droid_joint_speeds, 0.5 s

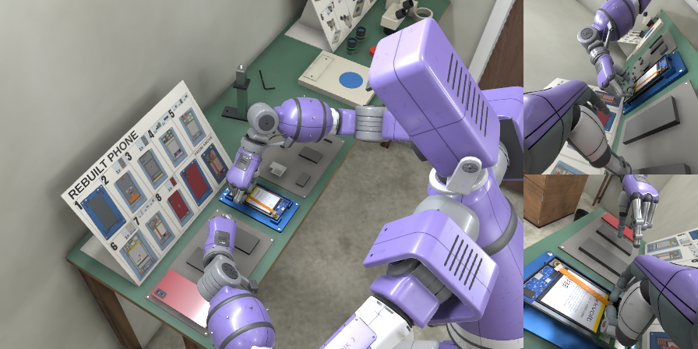R joints 83 14 -51 73 76 -77 -48, 546 37 17, 0 2 -100, 1 100 2, 2, tips 17 34 107, 19 56 108, 7 45 64, -10 42 58. L joints 60 69 -47 109 112 -25 -68, 520 194 58, 47 -27 -84, -31 84 -44, 55, tips 15 1 125, 15 -94 126, 6 -44 74, -10 -40 66. Torso joints 407. Base. Camera 87 708 1159, 32 -52 -79, -85 -53 0

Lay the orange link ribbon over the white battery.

[0.00, 0.00, 0.00, 0.00, 0.00, 0.00, 0.00, 0.94, 0.000, -0.001, 0.000, -0.002, 0.009, 0.000, 0.000, -0.002, 0.014, 0.000, -0.003, 0.012, 0.00, 0.00, 0.00, 0.00, 0.00, 0.00, 0.00, 0.42, 0.000, 0.000, 0.000, 0.000, 0.000, 0.000, 0.000, 0.000, 0.000, 0.000, 0.000, 0.000, 0.000, 0.000, 0.000, 0.000]
